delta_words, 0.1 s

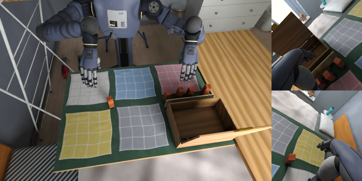R -187 570 491, -1 100 0, -7 0 -100, 96, tips 15 -12 123, 21 106 124, 4 106 125, -13 107 122, -28 104 102. L 240 593 547, -1 100 0, 7 0 100, 96, tips 15 12 123, 21 -106 124, 4 -106 125, -13 -107 122, -28 -104 102. Base. Camera 799, 0 82 58, 100 0 0

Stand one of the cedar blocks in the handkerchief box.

R left 8 up 1 away 3 tipaway 0t500500500 L left 7 up 4 away 4 tipaway 0t500500500 B524500484
